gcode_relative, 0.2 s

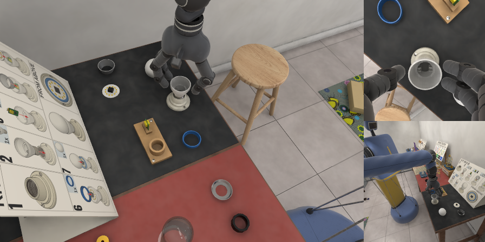R 781 -70 85, -1 2 -100, 100 3 -1, 60, tips 0 -43 177, 15 39 176, -15 40 176. Camera 639 401 664, 14 -53 -84, -92 -39 9

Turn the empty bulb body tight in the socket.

G91 G1 X0.0 Y-0.1 Z0.0 A0.0 B0.0 C0.0 S64.3
M100 (index) 0.0 0.9 1.4
M100 (middle) 0.0 0.5 1.8
